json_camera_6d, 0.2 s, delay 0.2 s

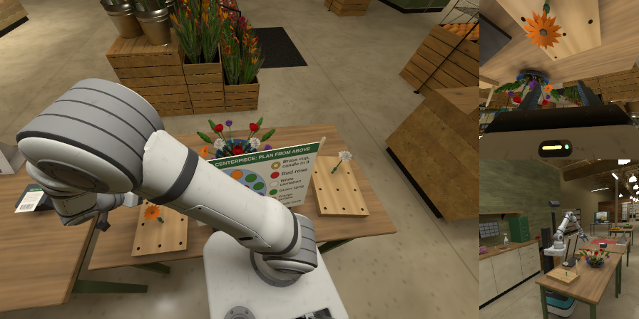R -335 101 655, 24 -6 97, -95 -21 23, 73. Base. Head -14 54. Camera 830, 0 -59 -81
{"arm": {"position": [-0.335, 0.101, 0.655], "rotation": [-0.188, 0.976, 0.106, -0.952, -0.208, 0.225], "gripper": 0.073}, "base": [0.000, 0.000, 0.000], "head": [-0.239, 0.940]}

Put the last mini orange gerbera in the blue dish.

{"arm": {"position": [-0.340, 0.195, 0.643], "rotation": [-0.245, 0.953, 0.179, -0.937, -0.280, 0.208], "gripper": 0.073}, "base": [0.000, 0.000, 0.000], "head": [-0.238, 0.940]}
